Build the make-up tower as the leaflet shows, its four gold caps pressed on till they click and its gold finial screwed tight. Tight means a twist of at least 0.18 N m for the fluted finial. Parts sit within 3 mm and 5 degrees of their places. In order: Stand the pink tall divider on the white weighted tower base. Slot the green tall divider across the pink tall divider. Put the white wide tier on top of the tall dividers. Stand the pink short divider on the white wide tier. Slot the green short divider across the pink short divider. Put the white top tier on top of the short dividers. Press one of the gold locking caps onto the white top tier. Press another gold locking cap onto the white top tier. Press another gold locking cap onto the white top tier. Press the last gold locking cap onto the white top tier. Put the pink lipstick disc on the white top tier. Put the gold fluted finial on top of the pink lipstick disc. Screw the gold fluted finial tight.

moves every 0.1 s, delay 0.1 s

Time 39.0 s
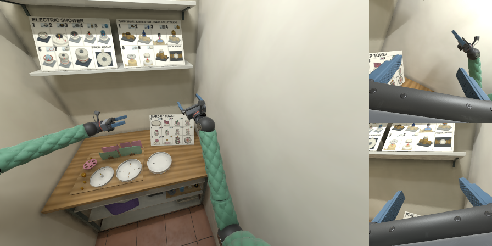C537 R509584417461476589591473533110e555683279 L409619413593489534531475408110e319590279

L489512494501498506500
L492509494500499505500
L496505496500499503500
L499502497
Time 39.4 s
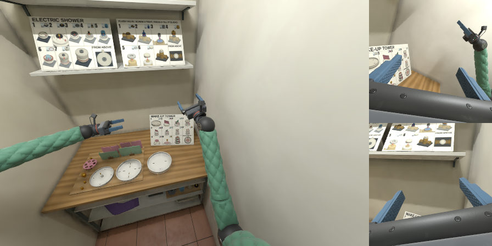C537 R509584417461476589591473533110e555683279 L405624411593496536534478409110e318587275

hold
hold
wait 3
L502496498
hold
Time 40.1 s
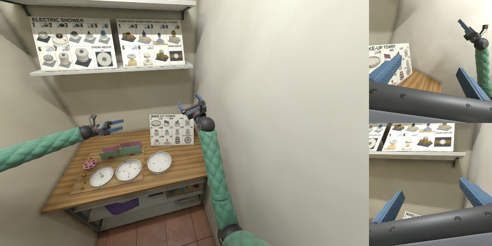C537 R509584417461476589591473533110e555683279 L404625411593497536535479409110e317587275

L502496498
hold
L501498498
hold
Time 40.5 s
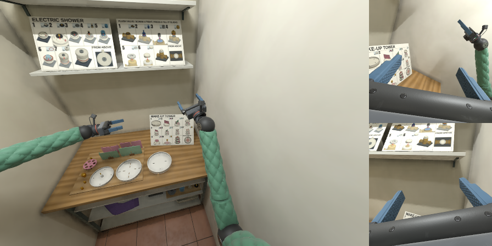C537 R509584417461476589591473533110e555683279 L405624411593497536535479409110e317586275

L501501500500501502500
L499509504499502506500
L498518509498502510493
L497526513497503514500
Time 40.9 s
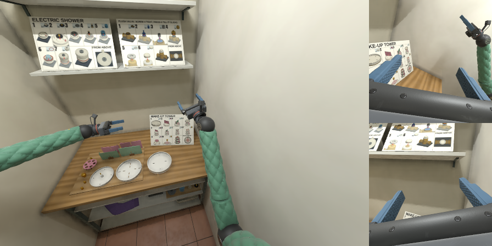C537 R509584417461476589591473533110e555683279 L404627412594503535535480408110e318587276

L496531516496504517479
L495532517496504519500
L495532516497504519484
L495531516497504518500
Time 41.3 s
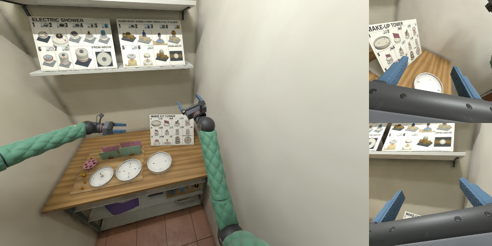C537 R509584417461476589591474533110e555683279 L402641419592527529534484407077e321589284

L495531516497504518485e516504533
L494531515497504518500
L494530516497504518484
L493531516497504519500
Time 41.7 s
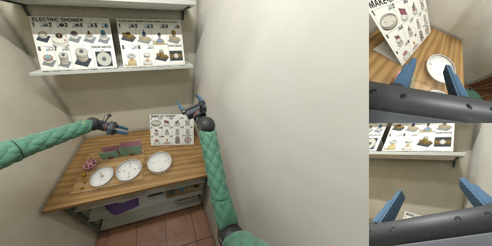C537 R509583416461476589591474533110e555683278 L399656427583551521531489406045e326589294

L493531516498504519500
L493531516498504519500
L493531516498504519500
L492530516498504519500
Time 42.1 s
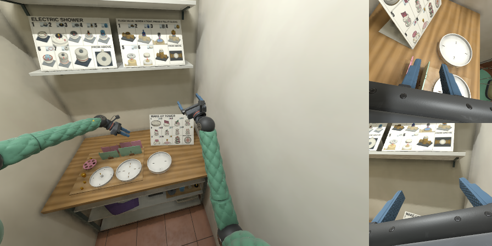C537 R509583416461476589591474533110e555683278 L395670435567573515528494404038e333590306

L492529516498504518503e528502535
L492530517498504519500
L492527516499503518500
L494522512499503515495
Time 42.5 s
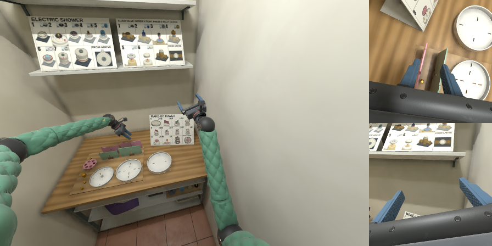C537 R509583416461476589591474533110e555683278 L392684442546588509523498403041e342590318

L496515507499502510500
L498506503500501505500
hold
hold
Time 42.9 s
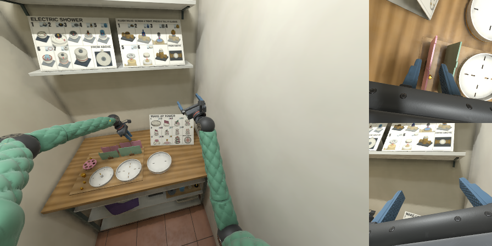C537 R508583416461476589591474533110e554683277 L389690445536593507520500402036e348591324

hold
hold
L502498499
hold
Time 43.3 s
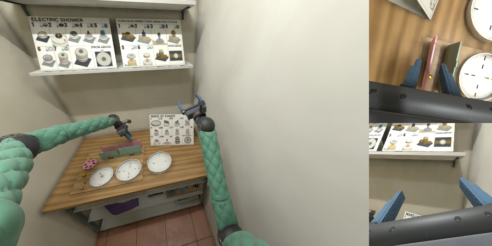C537 R508583416461476589591473533110e555683278 L390690446536593507520500402036e348591324

hold
hold
L499506497500500501493
L498514496500500501486
L498520495
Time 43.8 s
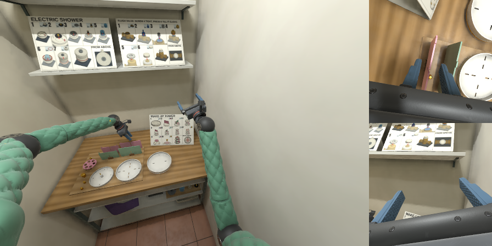C537 R508583416461476589591473533110e554683278 L389692445535593507520500402035e349592324

L497522495
L499521496
L500517498
L501513499
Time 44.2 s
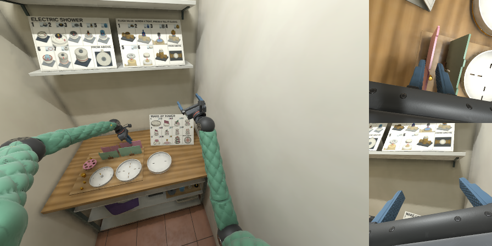C537 R508583416461476589591473533110e555683278 L388701444535593507520500402022e351596325

L501508499
L501503499
L501500498
hold
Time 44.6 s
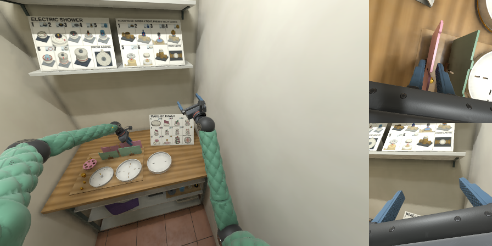C537 R508583416461476589591474533110e554683278 L388706444535593507520500402022e352599325

L501497498500501500478
hold
hold
L501498499
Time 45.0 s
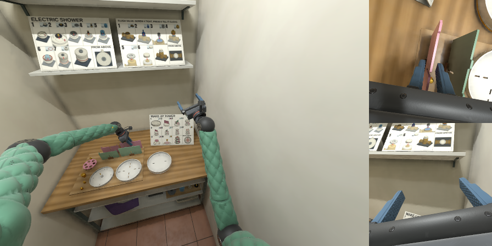C537 R508583416461476589591473533110e554683278 L388706444535593507520500402022e353599325

hold
hold
hold
hold
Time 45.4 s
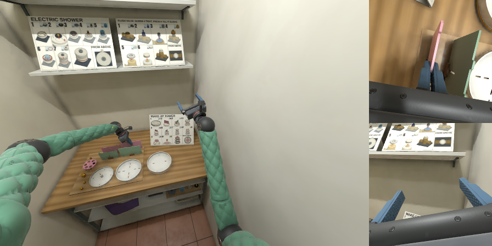C537 R508583416461476589591473533110e554683278 L388706444535593508520501402004e352599325

L501489498
L501479498
L501463498
L501452498
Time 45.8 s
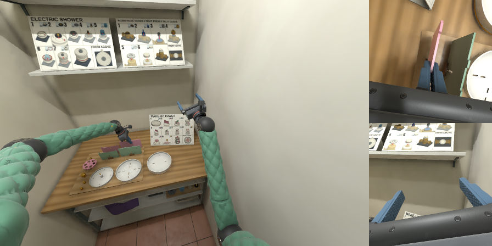C537 R508583416461476589591473533110e555683277 L388701444535593507520500402004e351597324

L504447497e495479502
L509448494
L522457489
L535471482
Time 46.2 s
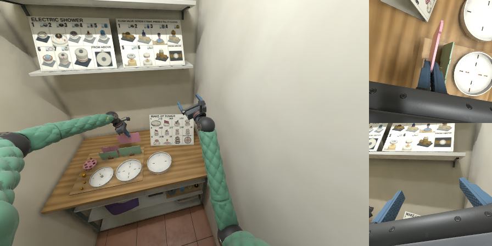C537 R509584416461476589591473533110e555683278 L392678442535593507520500402004e343584321

L544483477
L545490476500499500500
L547499475
L545506475e507504508
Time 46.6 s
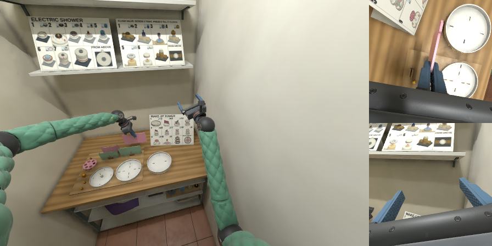C537 R508584416461476589591474533110e555683278 L409674433534594508521501402004e340582318

L545512475
L545513476
L545514476
L545514475
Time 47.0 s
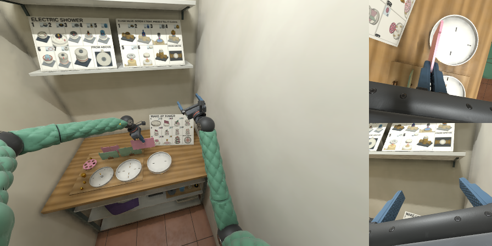C537 R508583416461476589591474533110e554683278 L428680423535594508521500402004e341583319

L545514475e514510513
L544513476e515509514
L545514476e517512515
L541516478500499499500e517514514
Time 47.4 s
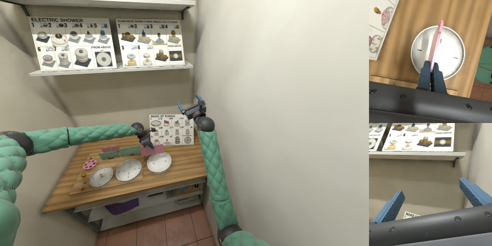C537 R508584416461476589591474533110e554683278 L447687412535593507521500402004e345586323

L526519485
L511521493500500500500
L502513497
hold
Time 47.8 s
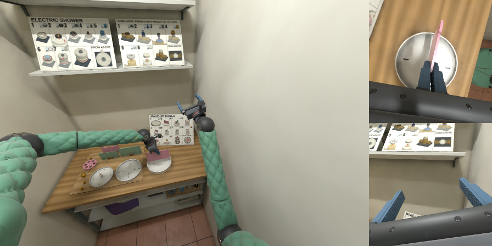C537 R508584416461476589591474533110e554683278 L455696407535593507521500402004e349591326

hold
hold
L502501499
L502505499
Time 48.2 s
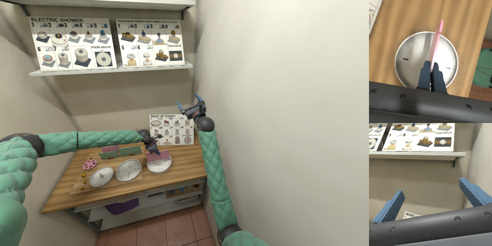C537 R508583416461476589591473533110e554683278 L456696407535593508521500402004e350592326

L501508499
L501509499
L501508499
L501505499
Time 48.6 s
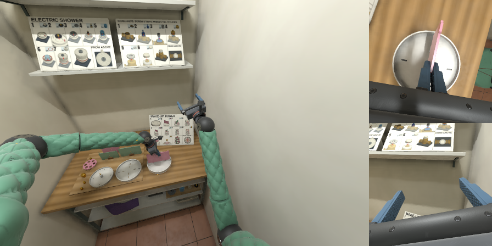C537 R508584416461476589591474533110e554683278 L456700407535593507521500402004e351593327

L500502499
hold
hold
hold
L502500499500501500500
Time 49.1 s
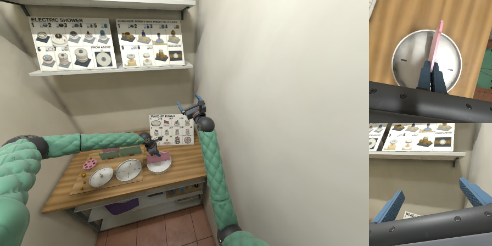C537 R508584416461476589591474533110e554683278 L456702408535593508521500402004e352594327

L502501498
L501502498
L501502498
L501502498
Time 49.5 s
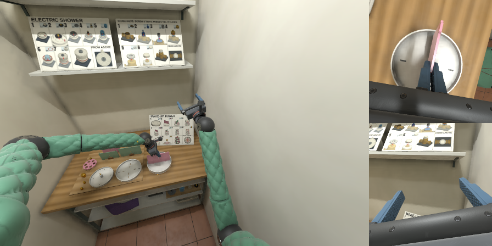C537 R508584416461476589591474533110e554683278 L456703407535593507520500402004e352595327

L501501499500500501500
L501500499
hold
hold
L501499499500500500520
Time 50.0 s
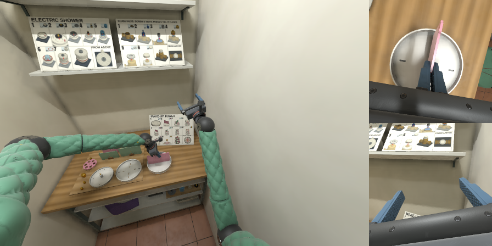C537 R508584416461476589591474533110e554683278 L456704407535593507520500402004e352596327

hold
hold
hold
hold
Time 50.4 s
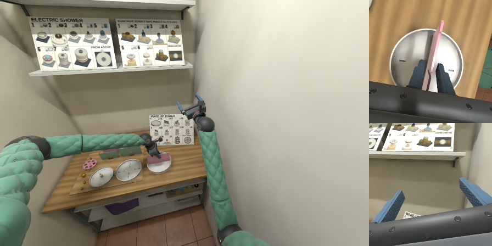C537 R508584416461476589591473533110e554683278 L456704407535593507520500402024e352596327

hold
L501485498
L499472499500500501504
L490465502
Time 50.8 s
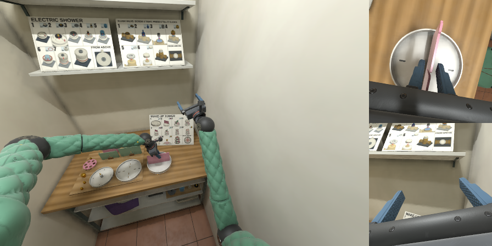C537 R508584416461476589591474533110e554683278 L456701407535593507520500402024e351593326

L480466506500500500503e490485495
L468477510e490489493
L457490514e491495492
L452498515
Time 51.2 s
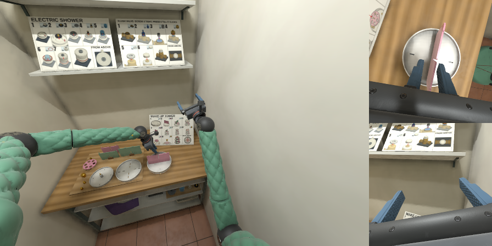C537 R508583416461476589591474533110e554683278 L447690411535593507520500402027e346588324

L453499515500500501504
L455498514
L454498514500500501506
L454498514
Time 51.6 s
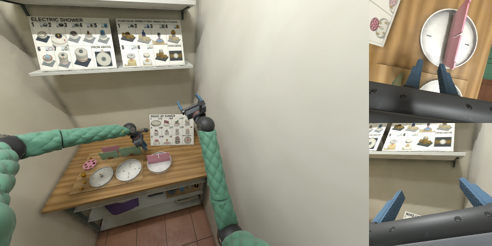C537 R508583416461476589591473533110e554683278 L427690418534594507520500402031e341587318

L454498515
L452498515e501502500
L455498514500500501503e504503504
L462497512e505504505
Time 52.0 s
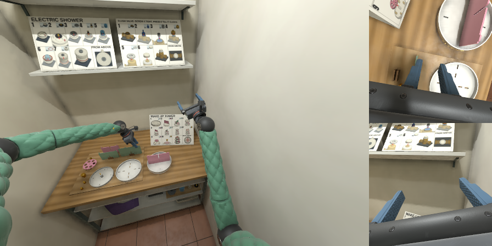C537 R508583416461476589591473533110e554683278 L406690425534594507520500402033e339586315

L470499509e506505506
L484498505
hold
hold
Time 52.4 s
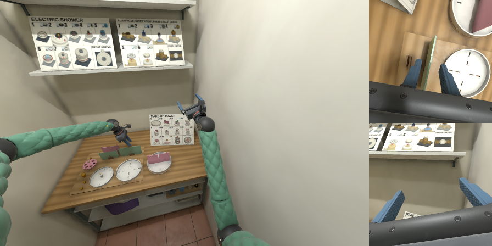C537 R509583416461476589591473533110e555683278 L393690430534594507520500402036e339586314

L501498498
L500499498500500500495
L494505497
L488512495500500500487
